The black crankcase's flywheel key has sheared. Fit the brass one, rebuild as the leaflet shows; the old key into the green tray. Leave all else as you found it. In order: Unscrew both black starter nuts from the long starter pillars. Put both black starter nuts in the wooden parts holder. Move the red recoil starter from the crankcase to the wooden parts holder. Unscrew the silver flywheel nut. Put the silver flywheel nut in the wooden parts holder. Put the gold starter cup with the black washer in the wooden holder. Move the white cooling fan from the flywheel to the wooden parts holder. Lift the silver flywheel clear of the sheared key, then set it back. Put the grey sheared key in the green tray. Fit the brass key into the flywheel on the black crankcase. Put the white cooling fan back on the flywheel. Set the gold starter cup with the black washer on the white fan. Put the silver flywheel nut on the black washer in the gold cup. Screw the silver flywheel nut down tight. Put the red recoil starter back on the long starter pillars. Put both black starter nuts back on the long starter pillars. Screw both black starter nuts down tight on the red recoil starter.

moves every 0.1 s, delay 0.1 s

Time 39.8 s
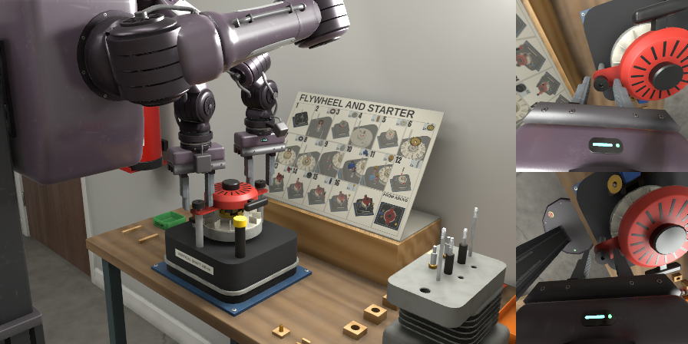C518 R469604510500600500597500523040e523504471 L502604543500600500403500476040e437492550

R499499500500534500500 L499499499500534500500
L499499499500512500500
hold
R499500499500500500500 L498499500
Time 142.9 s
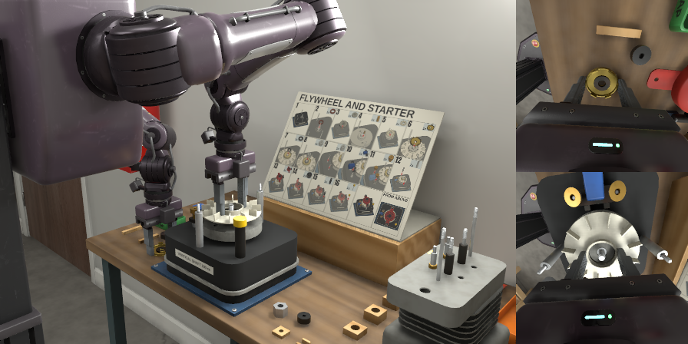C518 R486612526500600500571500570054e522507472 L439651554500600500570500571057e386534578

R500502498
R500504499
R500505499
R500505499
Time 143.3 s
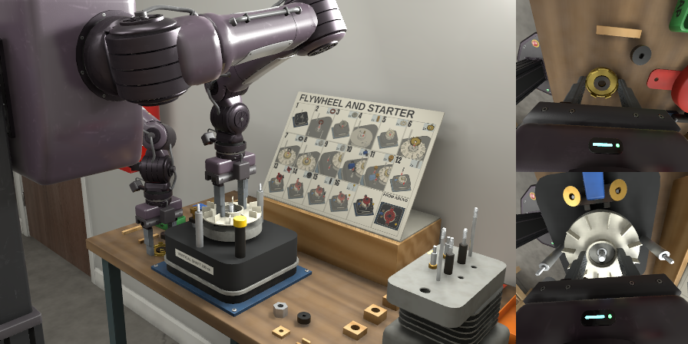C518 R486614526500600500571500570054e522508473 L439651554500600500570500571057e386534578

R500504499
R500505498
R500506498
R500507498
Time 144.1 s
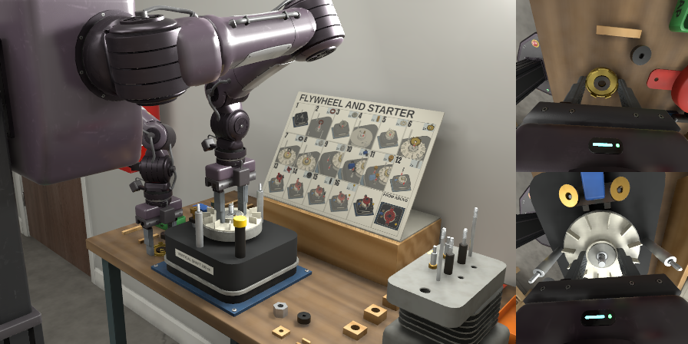C518 R486617526500600500571500570054e522510473 L439651554500600500570500571057e387534578

R500505498
R500503498
R500501498
R500500498
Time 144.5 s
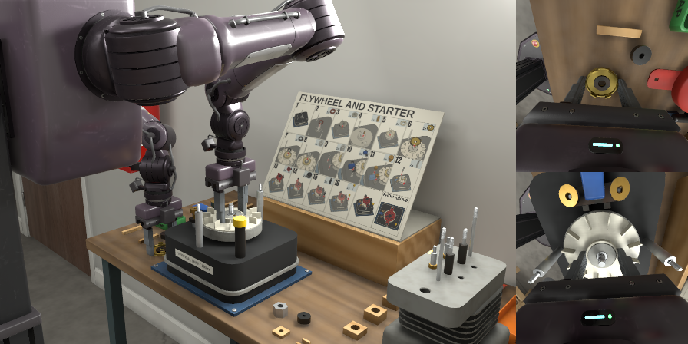C518 R486617526500600500571500570055e522510473 L439651554500600500570500571057e387534578

hold
R500499498
hold
hold
R500499498500500500511
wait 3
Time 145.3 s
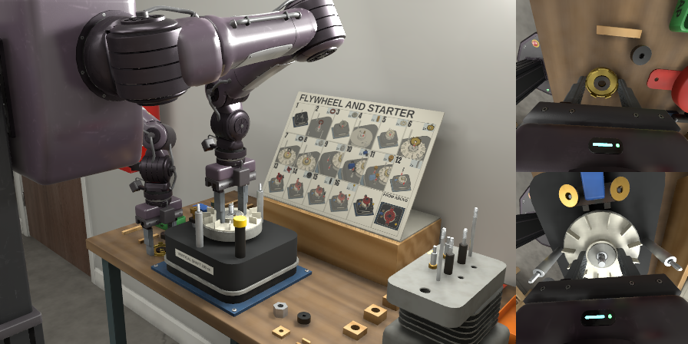C518 R486617526500600500571500570055e522510473 L439651554500600500570500571057e386534578

hold
hold
R500500500 L500497499
L500492499
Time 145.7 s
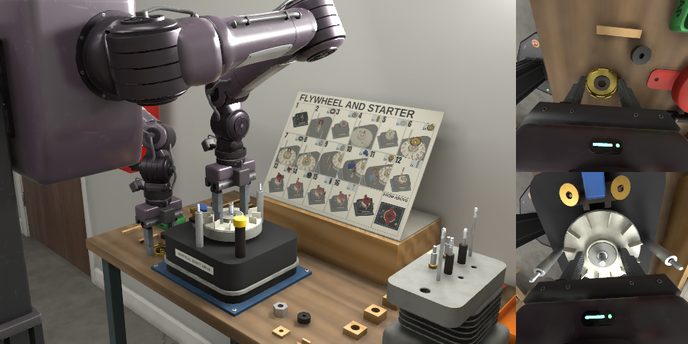C518 R486617526500600500571500570066e522510473 L439650554500600500570500571057e386534578

L501485500
L501481499
L500477498500501500500
L500472498500503500500
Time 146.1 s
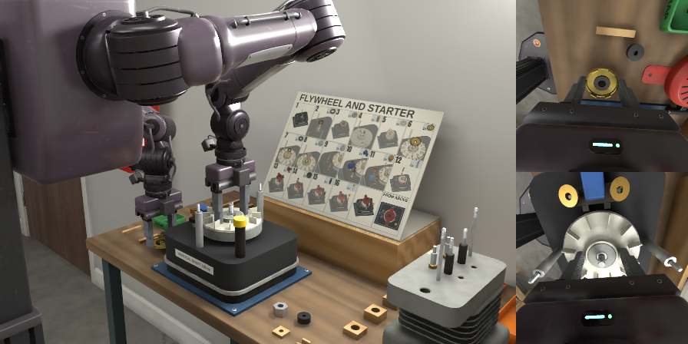C518 R486617526500600500571500570066e522510473 L440643554500600500570500571057e384530578

R500495498 L502465498500506500500
R500487498 L504458497500508501500e499479502
R501480497500497500500 L507453494500509501500e503475502
R502474495500493500500 L510452492500509500500e505476501
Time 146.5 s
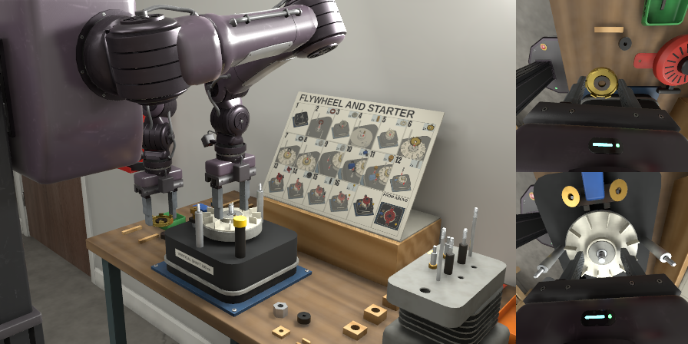C518 R486612526500600500570500571066e523507472 L441625553500600500578500563057e382521579

R506469487500483500476 L514454489500509500500
R513465476500469500500e509469474 L520456487500509500500
R520464465500459500500e512466462 L527462482500509501500e532473497
R524466458500455500500e513469453 L534469478500509501500e543467492
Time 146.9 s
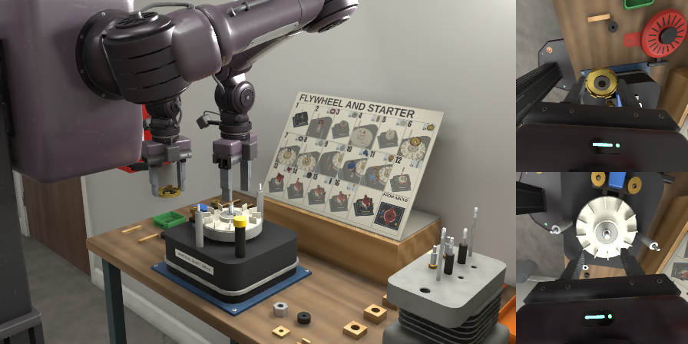C518 R492597517500600500534499594066e527494460 L450606548500600500586500551057e389511579

R528475453500453500500e512475449 L539478476501509500500e547472487
R529486450499452500500e510484447 L540488475500509500500e547485486
R527503453499452500500e510496453 L541497474500509500500e547496485
R524523459500453500500e514517461 L541503475500509499500e547503482
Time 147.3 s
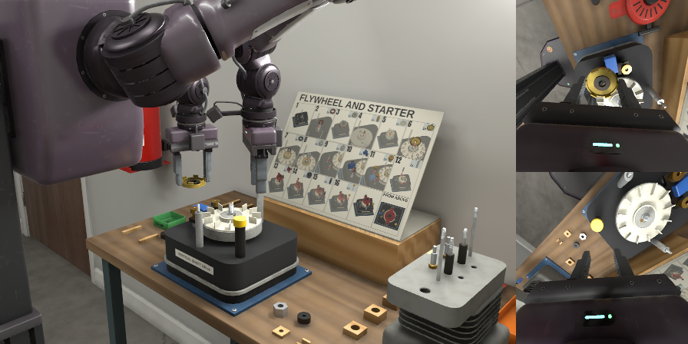C518 R504591496500600501463499593042e532487436 L468600537499600500592501539057e410503572

R519539467500453500500e518537471 L539508477500508499500e543506480
R514550475499452500500e517551482 L535511479500507499500
R510555482500452499500e512556490 L526510483500506499500
R505557488500452499500e508549496 L515507490500504500500
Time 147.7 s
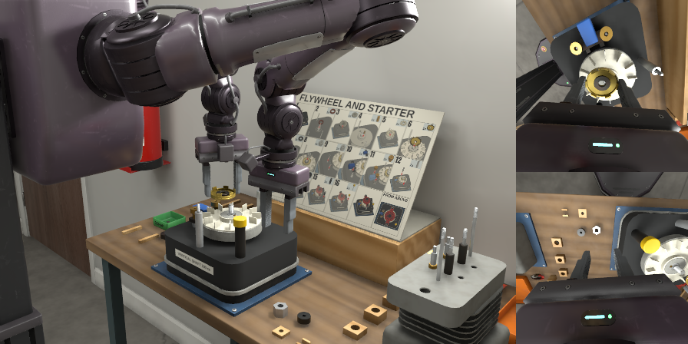C518 R512612485499600500411499545042e539507426 L484605528500600501596500528057e427505564

R502555493500454499500e504539504 L506504495500502500500e508501495
R500551497501457499500e501533508 L501501498e504503498
R499542498501464500500e500528507 Le502504500
R499530499500475500500e500518506
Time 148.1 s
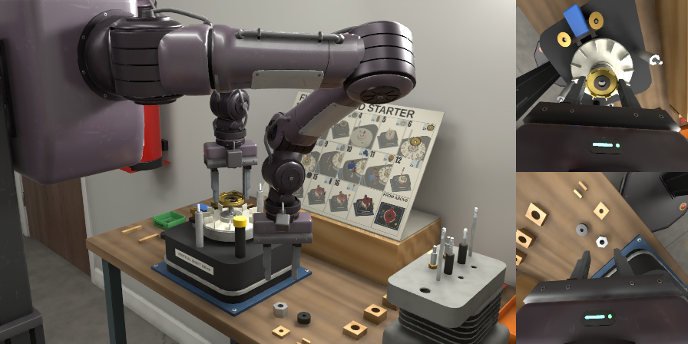C518 R513635482500600499401499483042e540522428 L486606526500600500596500526057e429507563

R500517500501485500500
hold
hold
R498499500500500499500
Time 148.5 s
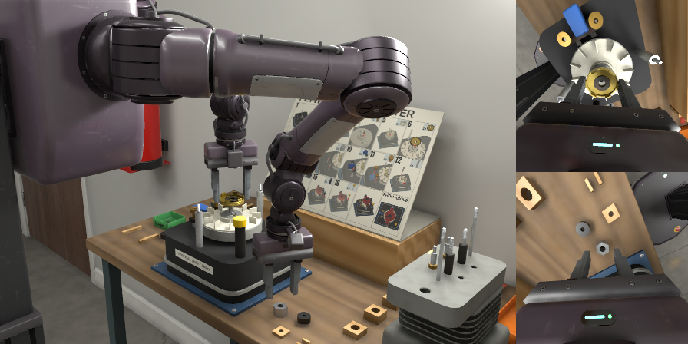C518 R513640482499600500405499470042e540525429 L486606526500600501596500526057e429507563

R498499500
hold
hold
L498499500
R498499501 L497499501
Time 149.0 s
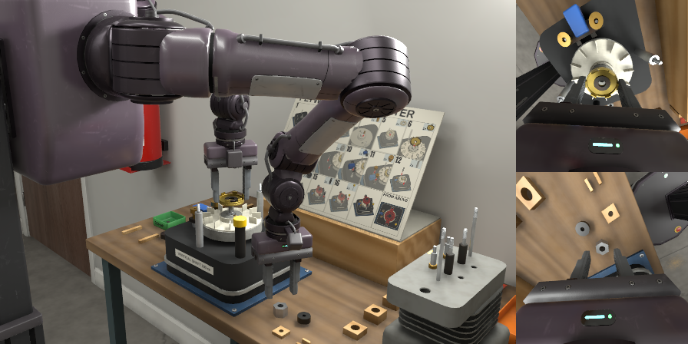C518 R513640482500600500405500470042e540525430 L486606527500600501596500526057e429507563

hold
hold
hold
hold
R499501500
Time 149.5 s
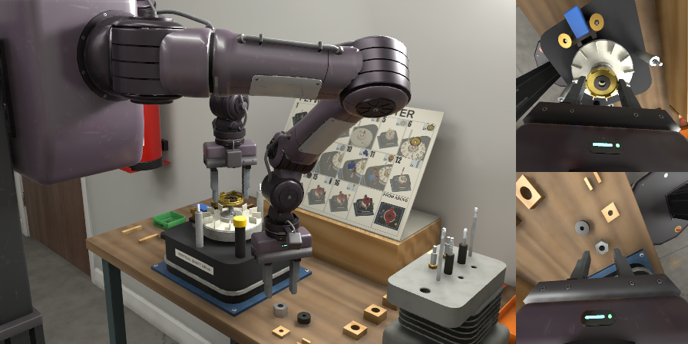C518 R513640483500600500405500470042e539525430 L485606527500600501596500526057e429507563

R498503500
R498504500 L499500499
R499505500
R499505500 L498500500500500499500
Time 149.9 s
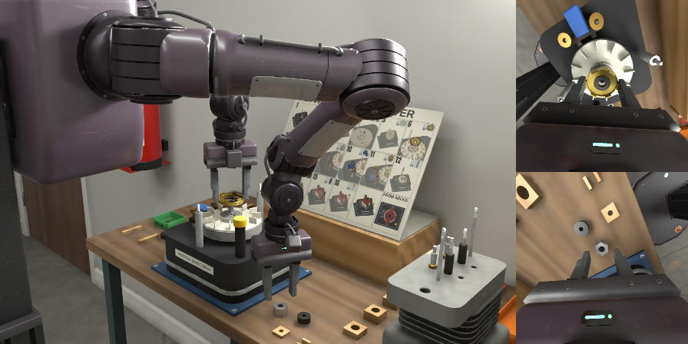C518 R512642483500600500405500470042e539526431 L486606527500600501596500526057e429507563

R499505499 L498500500
R499505499 L498500500
R499504500500501501500 L499500500
R499504500 L499501500
